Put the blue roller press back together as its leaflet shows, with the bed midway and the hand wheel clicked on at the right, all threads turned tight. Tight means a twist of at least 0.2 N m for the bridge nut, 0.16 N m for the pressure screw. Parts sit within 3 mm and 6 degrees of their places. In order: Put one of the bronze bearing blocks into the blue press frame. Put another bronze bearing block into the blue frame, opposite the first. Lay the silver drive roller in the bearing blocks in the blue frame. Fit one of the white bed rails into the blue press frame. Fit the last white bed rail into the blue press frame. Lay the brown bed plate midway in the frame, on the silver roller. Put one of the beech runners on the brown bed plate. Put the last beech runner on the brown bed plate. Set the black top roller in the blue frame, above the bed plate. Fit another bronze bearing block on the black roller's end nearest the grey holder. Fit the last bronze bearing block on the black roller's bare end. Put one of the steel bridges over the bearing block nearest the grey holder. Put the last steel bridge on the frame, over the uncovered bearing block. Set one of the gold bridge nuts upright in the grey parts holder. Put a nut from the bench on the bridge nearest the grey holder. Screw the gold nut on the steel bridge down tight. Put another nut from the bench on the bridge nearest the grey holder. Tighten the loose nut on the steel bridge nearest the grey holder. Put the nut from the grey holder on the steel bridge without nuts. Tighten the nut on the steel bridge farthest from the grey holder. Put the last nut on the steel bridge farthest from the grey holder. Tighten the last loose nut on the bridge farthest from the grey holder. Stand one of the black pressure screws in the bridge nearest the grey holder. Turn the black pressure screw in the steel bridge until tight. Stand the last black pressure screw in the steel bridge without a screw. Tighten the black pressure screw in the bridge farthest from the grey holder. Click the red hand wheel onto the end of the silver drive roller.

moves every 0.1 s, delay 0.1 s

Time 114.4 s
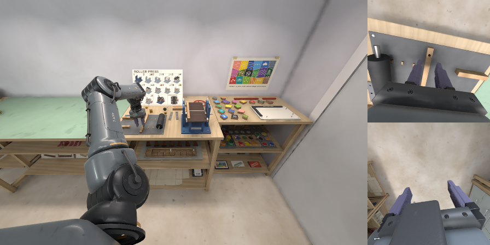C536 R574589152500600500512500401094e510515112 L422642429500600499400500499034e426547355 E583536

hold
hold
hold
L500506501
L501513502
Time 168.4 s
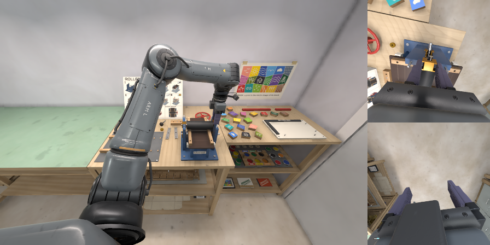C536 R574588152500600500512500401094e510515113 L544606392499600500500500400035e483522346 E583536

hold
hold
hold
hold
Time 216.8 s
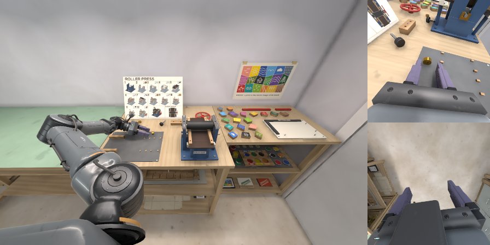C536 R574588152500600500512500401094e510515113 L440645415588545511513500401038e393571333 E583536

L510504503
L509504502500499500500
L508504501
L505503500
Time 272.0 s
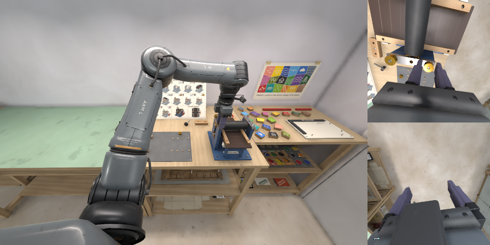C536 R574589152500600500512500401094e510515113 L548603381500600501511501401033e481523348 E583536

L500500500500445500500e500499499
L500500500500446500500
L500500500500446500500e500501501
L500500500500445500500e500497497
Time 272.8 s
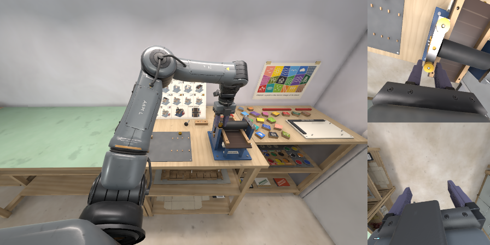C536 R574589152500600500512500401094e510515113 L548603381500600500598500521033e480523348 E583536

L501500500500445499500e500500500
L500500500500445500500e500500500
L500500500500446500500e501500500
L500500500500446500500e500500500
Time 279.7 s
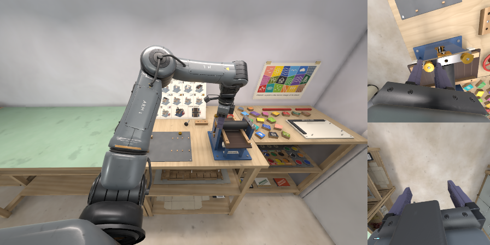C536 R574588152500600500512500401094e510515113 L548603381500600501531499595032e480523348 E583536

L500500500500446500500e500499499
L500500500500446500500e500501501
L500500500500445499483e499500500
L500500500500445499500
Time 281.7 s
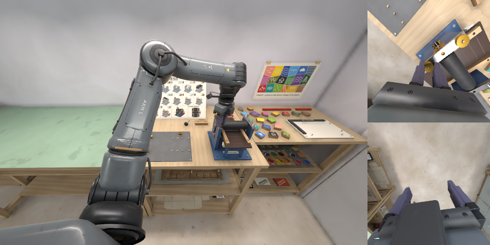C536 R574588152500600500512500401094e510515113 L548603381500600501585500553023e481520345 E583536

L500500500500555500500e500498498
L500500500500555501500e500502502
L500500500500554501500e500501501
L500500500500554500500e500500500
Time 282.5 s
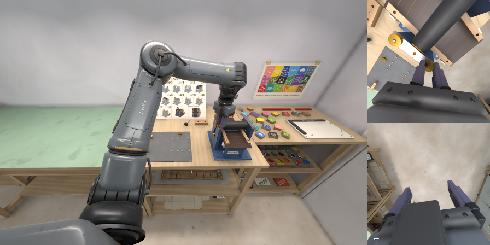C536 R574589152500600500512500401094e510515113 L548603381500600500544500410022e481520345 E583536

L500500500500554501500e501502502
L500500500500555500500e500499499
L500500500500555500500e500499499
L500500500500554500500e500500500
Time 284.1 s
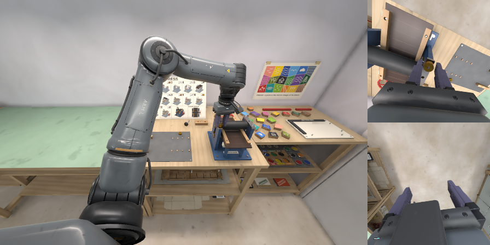C536 R574589152500600500512500401094e510515113 L548603381500600501405500468032e482518342 E583536

L500500500500446499500
L500500500500446499500
L500500500500445500500
L500500500500445500500e501505504
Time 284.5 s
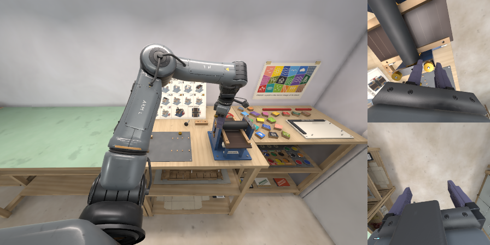C536 R574589152500600500512500401094e510515113 L548603381500600501460500409032e480522347 E583536

L500500500500446500500e500500500
L500500500500446500500e500499499
L500500500500446499500e500500500
L500500500500445499500e499499500
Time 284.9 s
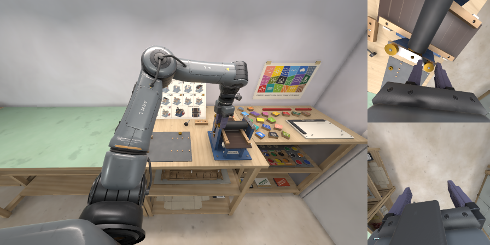C536 R574589152500600500512500401094e510515113 L548603381500600500541500409032e481524348 E583536

L500500500500445500500e500499499
L501500499500446500500
L500500500500446500500e500501500
L499500500500445500500e500496497
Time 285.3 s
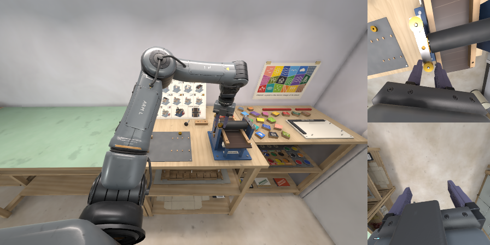C536 R574589152500600500512500401094e510515113 L548603381500600500595500469032e481524348 E583536

L500500500501446500500
L501500500501446500500e500500500
L500500500500445500500e500499499
L500500500500445499500e500500500
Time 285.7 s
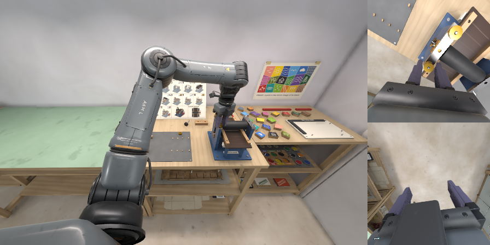C536 R574589152500600500512500401094e510515113 L548603381500600501587500550032e481524348 E583536

L500500500500445499500e499500500
L499500500500446500500e500500499
L500500500500446500500e501499499
L500500500500446500500e500499499
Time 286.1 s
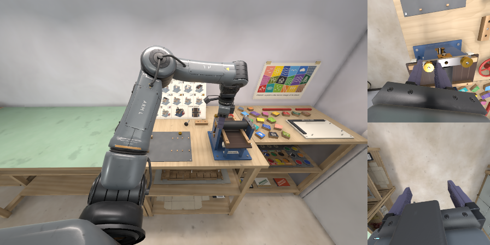C536 R574588152500600500512500401094e510515113 L548603381500600501521499598032e480523348 E583536

L500500500500445499500e500501501
L500500500500445499500e499501501
L500500500500446500468e500501501
L500500500500446500500e501500501
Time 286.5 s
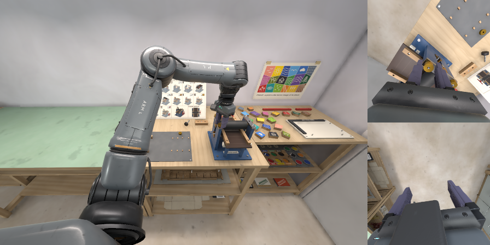C536 R574588152500600500512500401094e510515113 L548603381500600501441499581032e480524348 E583536

L500500500500449499500
L500500500500468499500
L500501500500493500500
L500501500500521501500
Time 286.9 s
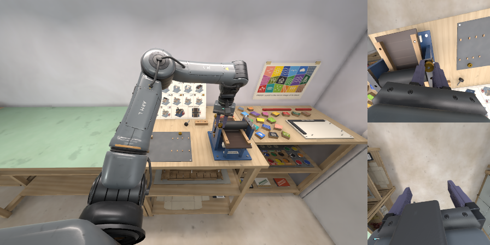C536 R574589152500600500512500401094e510515112 L548603381500600501406500535022e480525349 E583536

L500501500500542500500
L500501500500550500500
L500501500500551501500
L500501500500551501500
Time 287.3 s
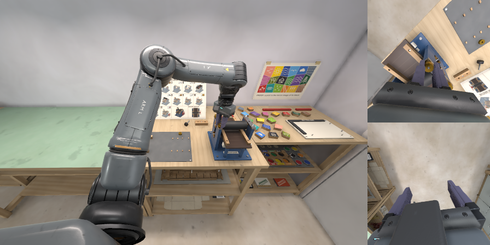C536 R574589152500600500512500401094e510515112 L548604381500600500444500583022e480523347 E583536

L500501500500551501500e503495493
L500501500500552501500e502499498
L500501500500551501500e501502501
L500501500500551501500e501500500
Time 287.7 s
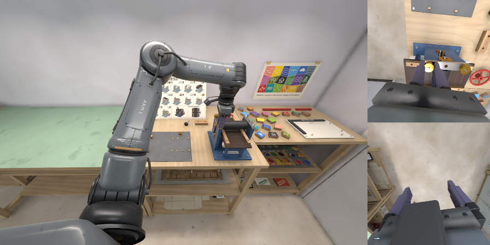C536 R574589152500600500512500401094e510515113 L548603381500600500519500598022e481520345 E583536

L500500500500551501500e501499498
L500500500500551501500e501499498
L500500500500551500500e501500499
L500500500500551500500e500500500
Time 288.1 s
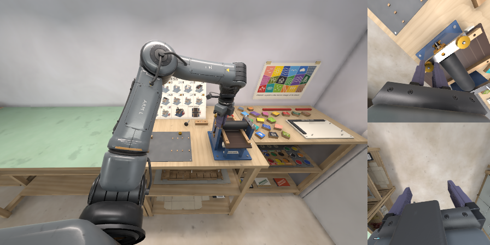C536 R574589152500600500512500401094e510515113 L548603381500600500583500556022e481520345 E583536

L500500500500552501500e500500500
L500500500500552501500e501500500
L500500500500551500500e500500500
L500500500500551500500e500500499
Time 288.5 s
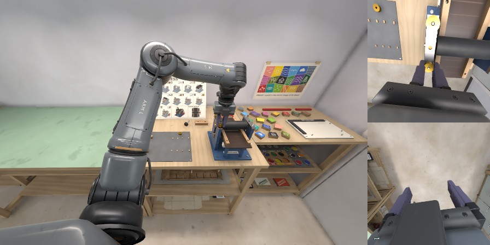C536 R574589152500600500512500401094e510515113 L548603381500600500598500481022e481520345 E583536

L500500500500551501500e501500499
L500500500500551501500e500500500
L500500500500552501500e500500500
L500500500500552501500e500499499
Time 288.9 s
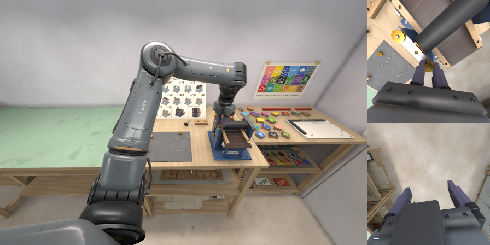C536 R574589152500600500512500401094e510515113 L548603381500600500556500417022e481521345 E583536

L500500500500551500500e500499499
L500500500500551500500e500500499
L500500500501551501500e500500500
L500500500501551501500e500500500
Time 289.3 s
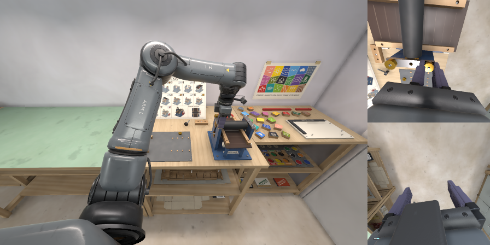C536 R574589152500600500512500401094e510515113 L548603381500600500481500402022e481520345 E583536

L500500500500552500500e500500500
L500500500500552500500e500498498
L500500500500548500500
L500500500500530500500
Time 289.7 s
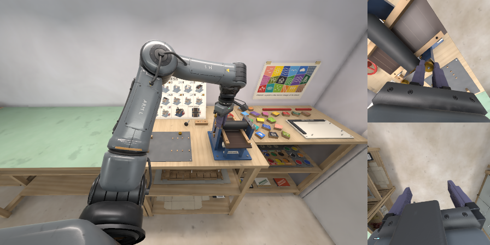C536 R574589152500600500512500401094e510515113 L548604381500600501418500443022e481520345 E583536

hold
L500500500500504500500
hold
hold
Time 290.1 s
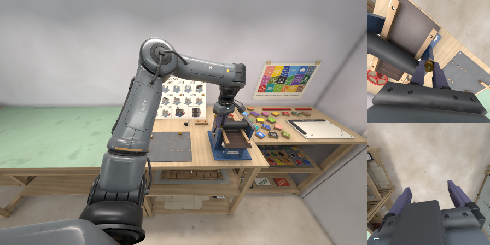C536 R574589152500600500512500401094e510515113 L548604381500600500409500458022e481519343 E583536

L500500500500501500513
hold
hold
hold
hold
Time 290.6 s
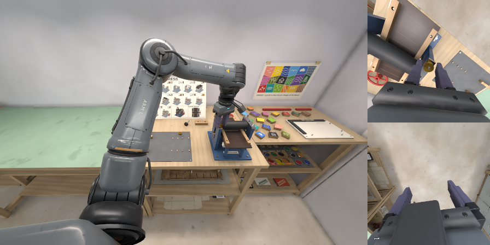C536 R574589152500600500512500401094e510515113 L548604381500600500409500459035e481519343 E583536

hold
L500488500
L499476501
L491470506500497500500
L482470511500494501500
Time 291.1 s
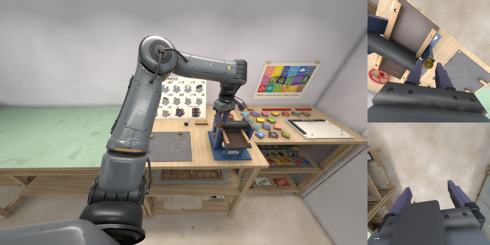C536 R574589152500600500512500401094e510515113 L548598381500600501409501459035e482517341 E583536

L472476518500489501500
L464485523500484500500
L460497525500481500500e477505511
L461508525500481500506
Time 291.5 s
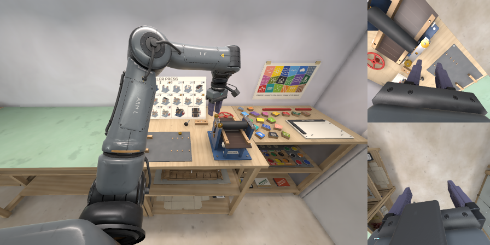C536 R574589152500600500512500401094e510515112 L537588388500600501417500444035e476513339 E583536

L464518523500481500500
L466524522500481501500
L469529520500481501500e480514514
L471533519500482500500e481513512
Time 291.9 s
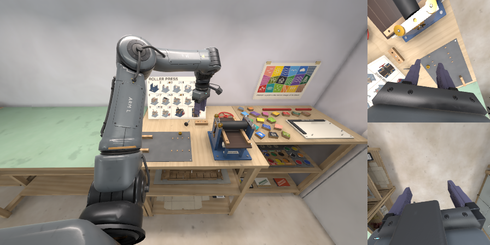C536 R574589152500600500512500401094e510515112 L520595399500600500437500422041e465518346 E583536

L473536517500482500500
L475537516501481500500
L477537515501481500500
L477538515500481500500
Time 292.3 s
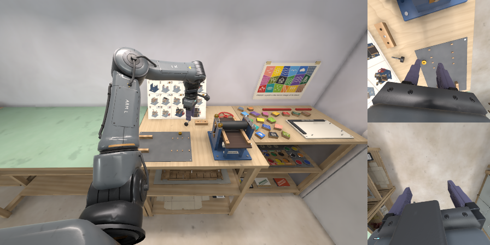C536 R574589152500600500512500401094e510515112 L508610407500600500462500408041e457526352 E583536

L478540515500482500500
L479541514500482500500
L480541512500485500500
L483539511501489500500
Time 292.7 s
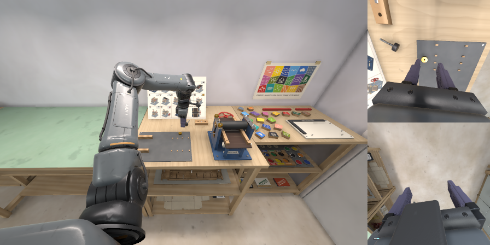C536 R574589152500600500512500401094e510515112 L497630414500600499492499400041e450540360 E583536

L489532507501494500500
L495522503
L499511501500499500500
L500503501
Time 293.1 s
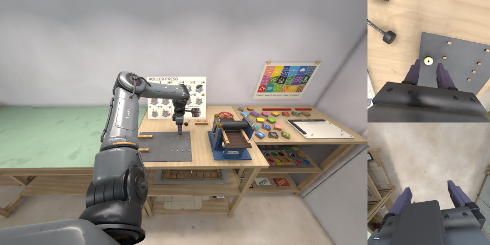C536 R574589152500600500512500401094e510515113 L493642416500600500500500400041e449545362 E583536

hold
hold
hold
L500506500
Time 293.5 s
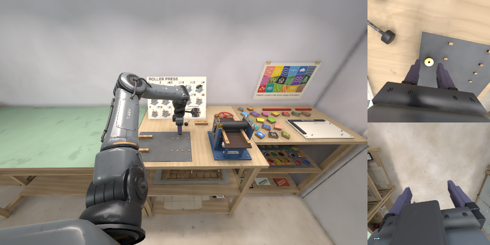C536 R574589152500600500512500401094e510515113 L493643417500600500501500400041e449545362 E583536

L500513500
L500516500
L500514500
L500509500
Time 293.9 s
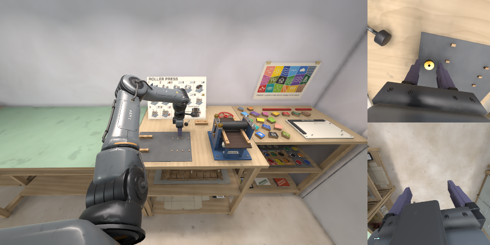C536 R574589152500600500512500401094e510515113 L493648417500600500501500400041e450547363 E583536

hold
hold
L500499500501500500460
L500500500501500500460
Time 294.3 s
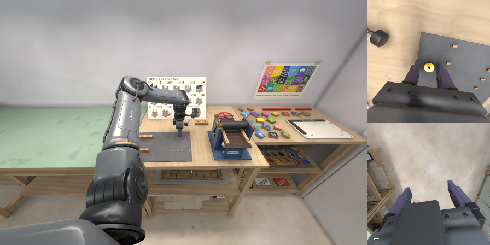C536 R574589152500600500512500401094e510515113 L493650417500600500501500400041e450549363 E583536

L500500500500500500460
hold
hold
L500500500500500500474
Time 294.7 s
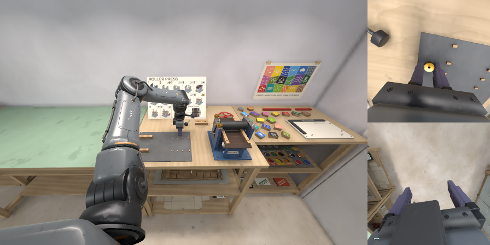C536 R574589152500600500512500401094e510515113 L493650417500600500501500400023e450548363 E583536

hold
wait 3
L500488500
L500475498
L501462495
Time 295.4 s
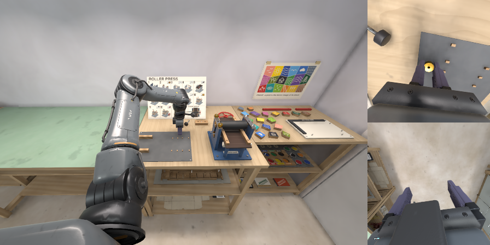C536 R574589152500600500512500401094e510515113 L493644416500600501501501400023e449545362 E583536

L502454490e494477489
L502449487e493475486
L502448485e495474485
L502448485e500468481
